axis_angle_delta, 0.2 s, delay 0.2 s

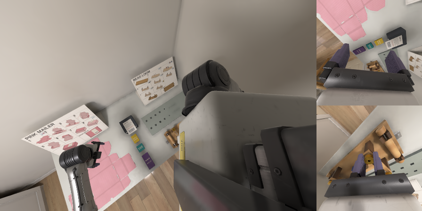R -16 -116 111, 0 0 -100, 99 14 0, 22. L 497 4 328, 0 0 -100, 0 -100 0, 94. Base. Head -86 69. Camera 164 -56 976, 2 -36 -93, -100 -7 0

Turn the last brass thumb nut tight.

right position: 0.0 0.0 0.0; rotation: -0.07 0.00 -1.00 7.0; gripper: 0.0
left position: 0.0 0.0 0.0
base: 0.0 0.0 0.0
